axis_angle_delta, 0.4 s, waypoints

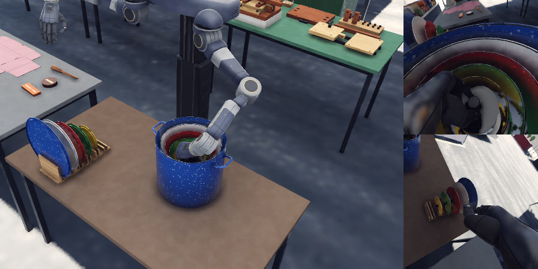R 401 -402 522, -11 -8 -99, 81 56 -14, 19, tips 51 87 76, 21 120 117, 4 123 122, -13 124 115, -30 109 99. L 367 347 175, -38 -5 -92, -23 97 4, 10, tips 16 -29 124, 15 -64 125, 7 -45 63, -10 -43 56, -22 -42 51. Base. Camera 1377 1083 1345, -64 -43 -64, -59 81 5

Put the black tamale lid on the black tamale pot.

right position: 0.0 0.0 0.0; rotation: 0.97 0.22 -0.03 0.1; gripper: 1.9; thumb: 0.0 0.0 -0.1; index: 0.0 0.0 0.0; ring: 0.0 0.0 0.0; little: 0.0 0.0 0.0
left position: 0.0 0.0 -0.5; rotation: 0.58 0.82 0.02 2.9; gripper: 0.0; thumb: 0.2 -1.6 -0.4; index: 0.3 1.6 -0.6; ring: 0.0 0.0 0.0; little: 0.0 0.0 0.0
base: 0.0 0.0 0.0
